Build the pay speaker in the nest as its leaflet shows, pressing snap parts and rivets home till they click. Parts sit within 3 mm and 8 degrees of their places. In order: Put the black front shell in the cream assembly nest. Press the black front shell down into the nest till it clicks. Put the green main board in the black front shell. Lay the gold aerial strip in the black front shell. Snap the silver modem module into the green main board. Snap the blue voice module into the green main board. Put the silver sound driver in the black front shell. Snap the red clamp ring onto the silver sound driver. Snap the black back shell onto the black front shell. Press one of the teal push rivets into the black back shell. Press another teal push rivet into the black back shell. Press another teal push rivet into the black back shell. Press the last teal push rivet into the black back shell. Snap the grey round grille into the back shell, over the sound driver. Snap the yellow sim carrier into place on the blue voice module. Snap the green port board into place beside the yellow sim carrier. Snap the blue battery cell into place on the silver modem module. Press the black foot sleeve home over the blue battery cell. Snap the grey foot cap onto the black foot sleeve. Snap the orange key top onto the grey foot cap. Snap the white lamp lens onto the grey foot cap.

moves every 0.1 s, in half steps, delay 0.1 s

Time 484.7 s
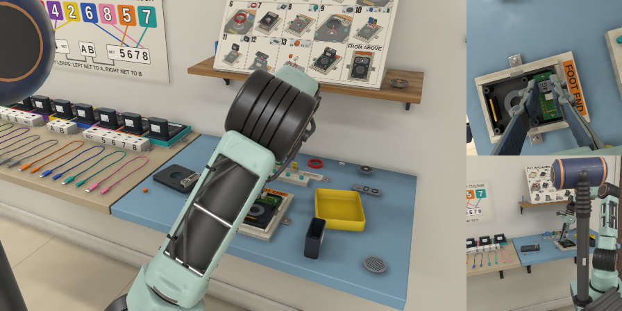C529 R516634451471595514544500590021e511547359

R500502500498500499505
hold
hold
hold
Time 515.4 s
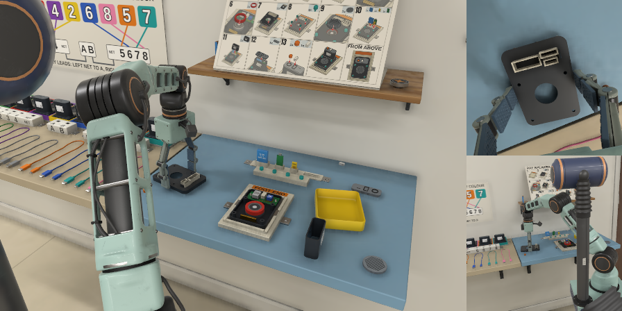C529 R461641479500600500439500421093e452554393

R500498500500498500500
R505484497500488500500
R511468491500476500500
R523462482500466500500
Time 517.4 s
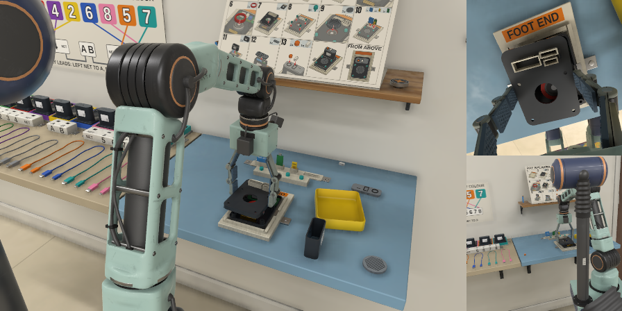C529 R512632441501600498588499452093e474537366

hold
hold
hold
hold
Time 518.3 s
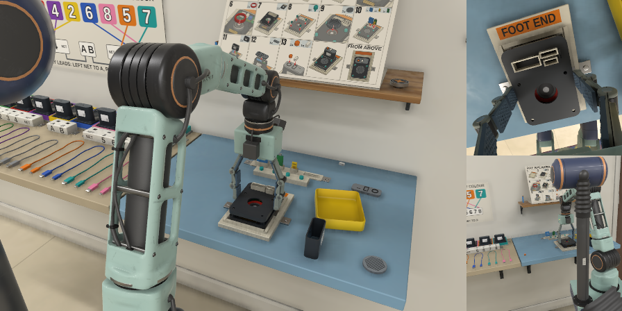C529 R514633439501600498590499457093e475537365

R500508500
R500508500
R500508500
R500506500
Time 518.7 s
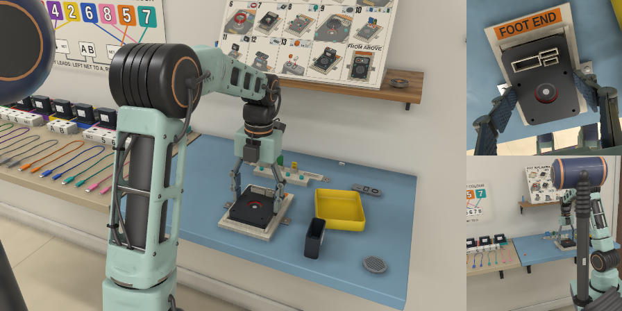C529 R514635439501600498590499457093e475537366

R500510500
R500512500
R500516500
R500520500
R500522500
R500526500498500499500
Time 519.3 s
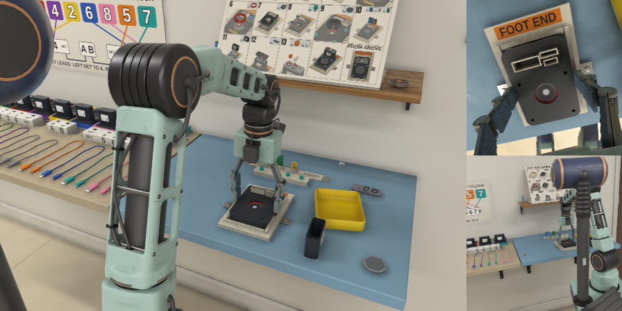C529 R514635439501600499590499457093e475537366

R500528500
R501502503
hold
hold
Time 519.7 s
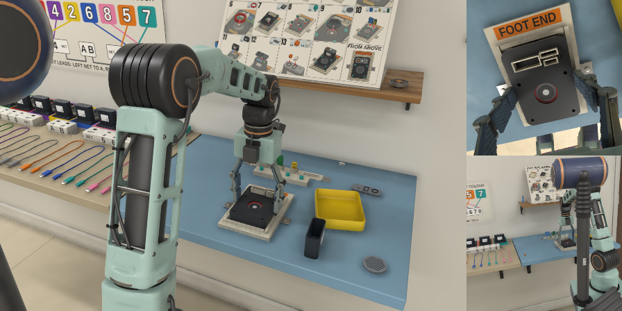C529 R514635439501600498590498457093e475537366

hold
hold
hold
R500500500
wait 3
R500500500500500500510
R500500500500500500505
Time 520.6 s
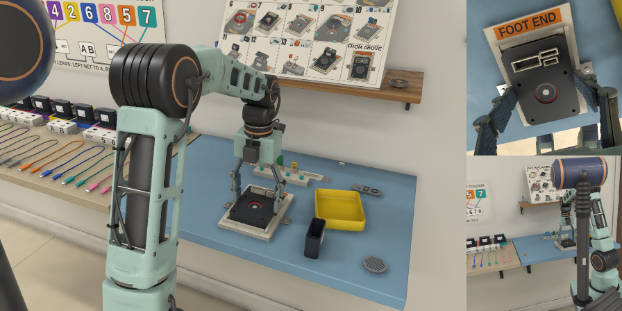C529 R514635439501600498590498457093e475537366

hold
R501488503
R500470506503500499500
R503462524508500496500
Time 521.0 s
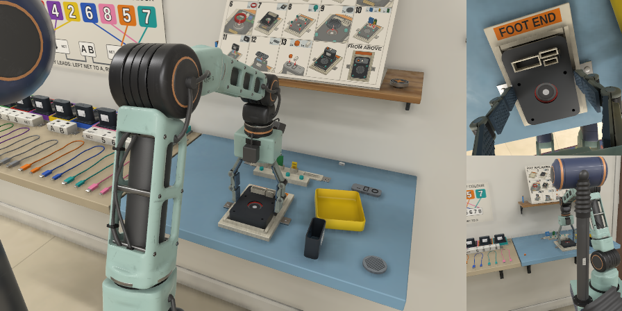C529 R514634439501600498590498457098e475537366

R506464552512498496500
R510476579515498494500
R510488596517500493500
R511498605520500492500
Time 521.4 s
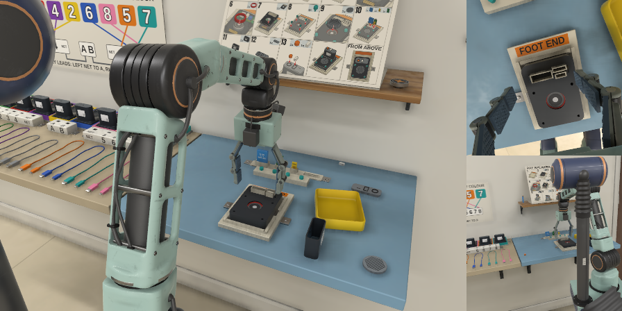C529 R516627450504600506590499457098e475538368

R514504610522500490500
R512508603521500492500
R510514596520500492500
R510520579517500493500
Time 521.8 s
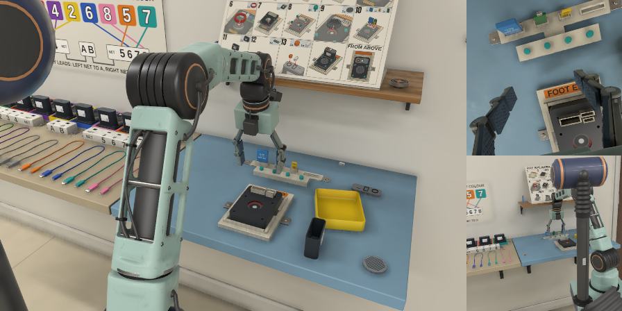C529 R518627473510597520590499457098e477544379

R506522557515500494500
R504516533
R500508513
hold
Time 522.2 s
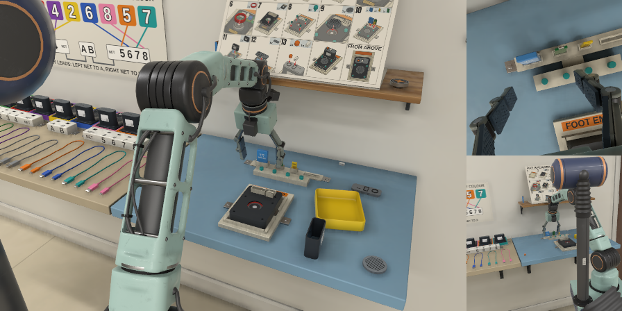C529 R520631486514595528590500457098e478548385

hold
R502500501503500499460
R501502503502500501460
R502504501500500500460
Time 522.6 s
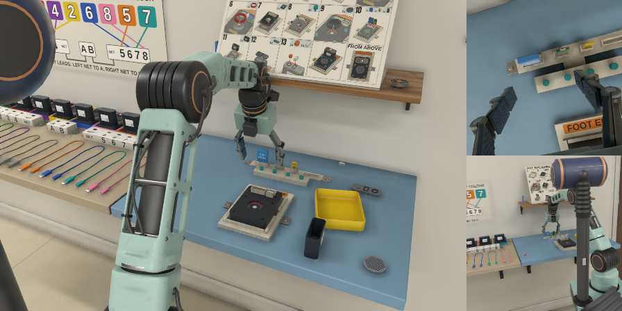C529 R520632486514594530590500457097e478548385

R502504501500500500460
R502504501500500500460
R502504501500502500460
R502504501500502500472
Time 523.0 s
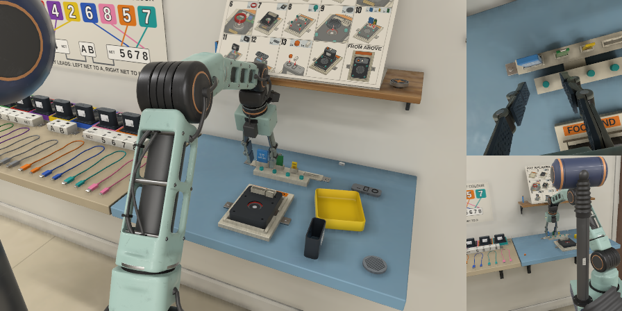C529 R520632487514594530590500457048e478548386

R501502503
hold
R501504503
R503510503
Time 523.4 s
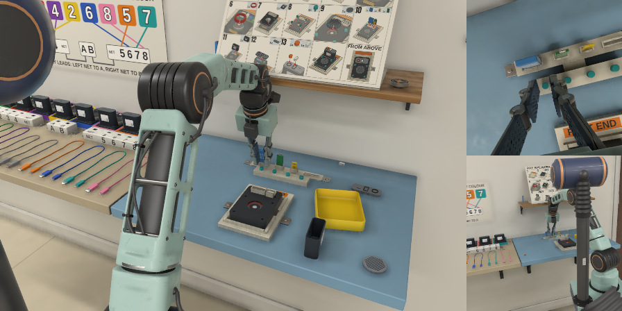C529 R520633487514594530590500456020e478548386

R503518505
R503516505
R501510503
hold
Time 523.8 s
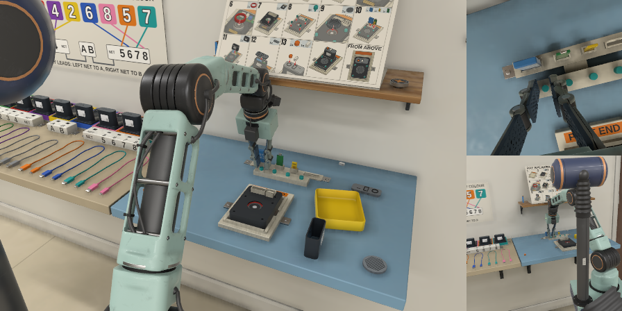C529 R521636488514594530590500456020e479549387

hold
hold
R500500500500500500480
hold
hold
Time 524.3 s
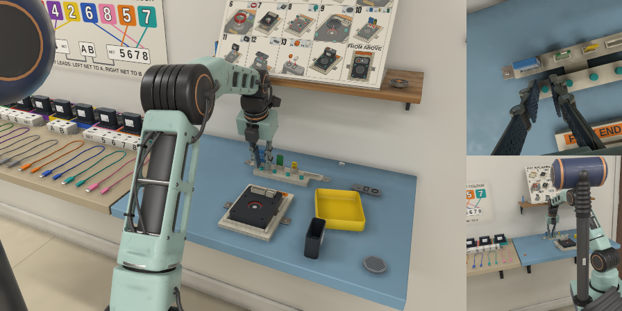C529 R521636488514594530590500456019e479550388

hold
hold
hold
R500490500
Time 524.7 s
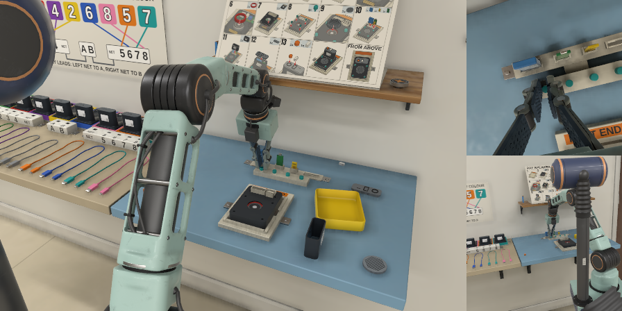C529 R521636488514594530590500456010e479550388

R500470500
R497452491
R492442472
R484448446
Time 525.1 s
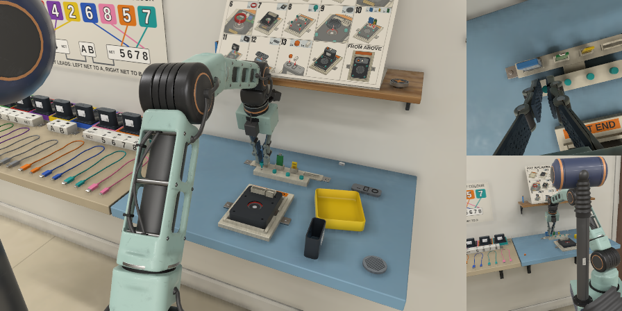C529 R521631487514594530590500456010e478548386

R474462420500498500500
R467482403
R467496396
R468506401
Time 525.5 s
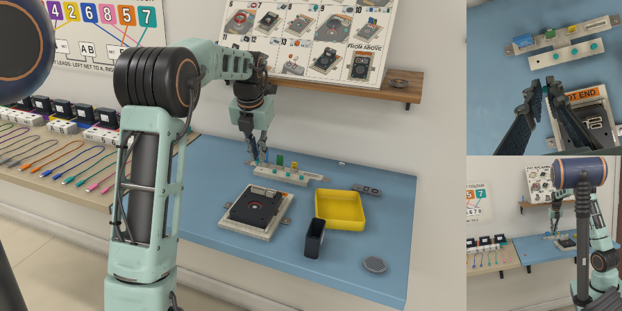C529 R516622471514594531590500457010e474538369

R471512410
R477520425
R483522444
R488518466
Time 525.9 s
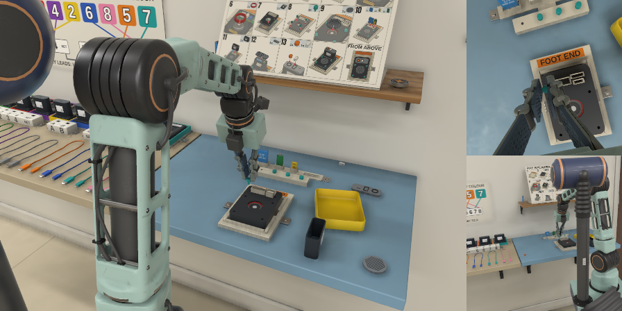C529 R509624451514594531590500457010e470533351

hold
hold
R500500500
hold
